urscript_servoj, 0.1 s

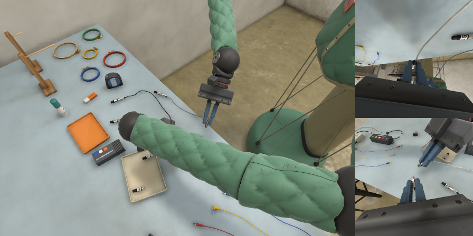R joints 90 2 -101 102 -123 35 35, 597 428 914, 14 75 -65, 99 -14 6, 9. L joints 104 62 -123 90 125 -104 32, 655 510 878, -68 -21 -70, 20 -98 9, 10. Torso joints 613. Camera 604 818 1527, 13 -53 -84, -98 -19 -3
servoj([1.5623, 0.0287, -1.7634, 1.7812, -2.1389, 0.6160, 0.6047]) # right
rq_move(235) # right
servoj([1.8071, 1.0872, -2.1474, 1.5658, 2.1893, -1.8201, 0.5589]) # left
rq_move(232) # left
set_torso([0.613])

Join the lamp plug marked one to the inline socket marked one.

servoj([1.5206, 0.0429, -1.7360, 1.7864, -2.2317, 0.6406, 0.6756]) # right
rq_move(255) # right
servoj([1.7924, 1.1037, -2.1312, 1.5347, 2.2974, -1.8000, 0.6798]) # left
rq_move(255) # left
